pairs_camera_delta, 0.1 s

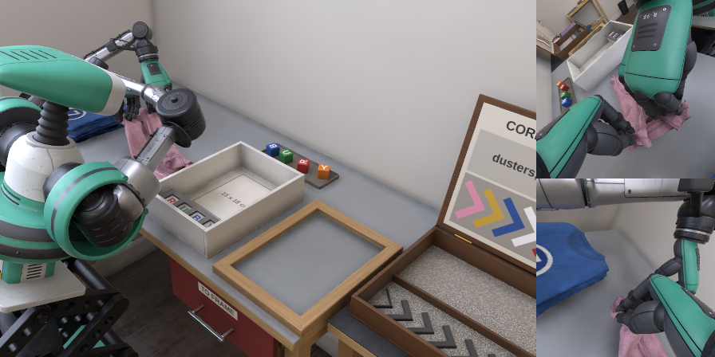R -425 -180 1645, -5 78 63, 39 -56 73, 0, tips 14 41 125, 22 52 126, 3 50 125, -12 47 122, -28 49 109. L -349 -210 1690, -14 81 57, -55 -54 64, 0, tips 16 -39 125, 21 -52 126, 5 -50 124, -13 -47 121, -28 -49 109. Base. Camera 873, 2 -83 -56

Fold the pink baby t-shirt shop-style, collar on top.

R: position x=+0 y=+0 z=+1 thumb thumb_x=+6 thumb_y=+40 thumb_z=-23 index index_x=-4 index_y=-25 index_z=-13 middle middle_x=+1 middle_y=-10 middle_z=-6 ring ring_x=+0 ring_y=+0 ring_z=+0 little little_x=+0 little_y=+0 little_z=+0 | L: position x=+0 y=+0 z=+0 rotation rx=+0.2 ry=+0.0 rz=+0.0 thumb thumb_x=+5 thumb_y=-42 thumb_z=-24 index index_x=-3 index_y=+25 index_z=-12 middle middle_x=+0 middle_y=+9 middle_z=-5 ring ring_x=+0 ring_y=+0 ring_z=+1 little little_x=+0 little_y=+0 little_z=+0 | base forward=+0 left=+0 turn_left=+0.0
